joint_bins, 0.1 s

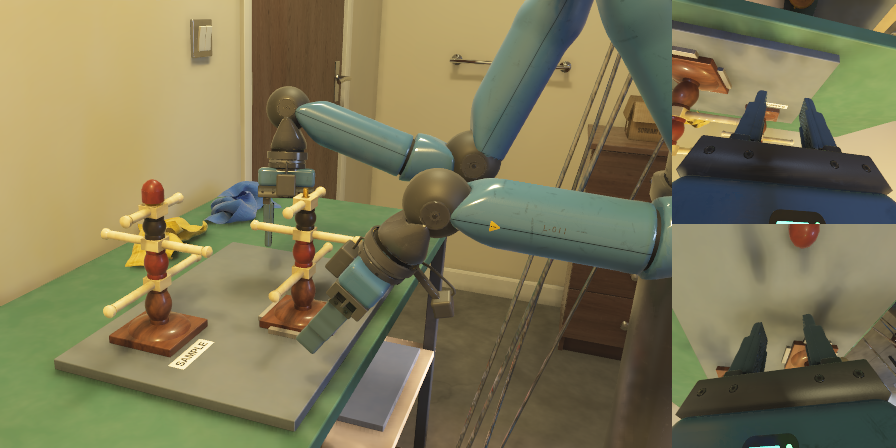R joints -13 14 95 13 -110 -94, 489 -71 91, -7 19 -98, -93 -37 0, 46. L joints 8 -43 137 6 -59 -10, 311 230 102, 59 0 -81, 0 100 0, 42. Torso joints 721. Base. Camera 66 898 480, 31 -90 -32, -94 -34 4

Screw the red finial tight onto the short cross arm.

133 123 134 117 128 112 126 128 128 128 128 128 128 115 128 128 128 128
